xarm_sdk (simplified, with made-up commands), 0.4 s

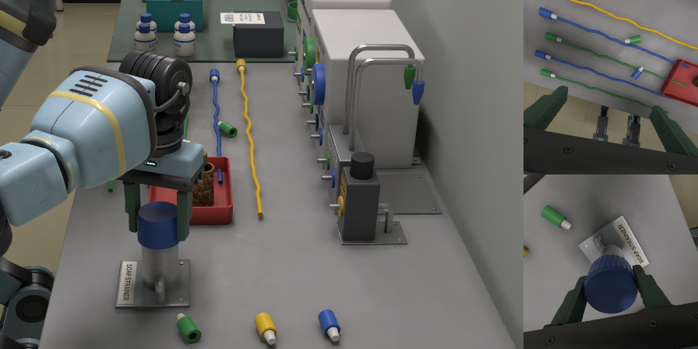R 350 -367 98, 0 0 -100, -90 44 0, 58. L 419 149 275, -1 1 -100, 0 -100 -1, 110. Camera 295 -1369 721, 17 86 -48, 98 -17 3
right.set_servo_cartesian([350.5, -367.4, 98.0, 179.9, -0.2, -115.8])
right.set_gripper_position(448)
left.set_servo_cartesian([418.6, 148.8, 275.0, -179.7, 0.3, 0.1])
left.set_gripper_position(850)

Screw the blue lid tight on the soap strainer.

right.set_servo_cartesian([350.5, -366.5, 98.0, 179.9, -0.2, -115.8])
right.set_gripper_position(564)
left.set_servo_cartesian([418.7, 148.7, 275.1, -179.7, 0.3, 0.1])
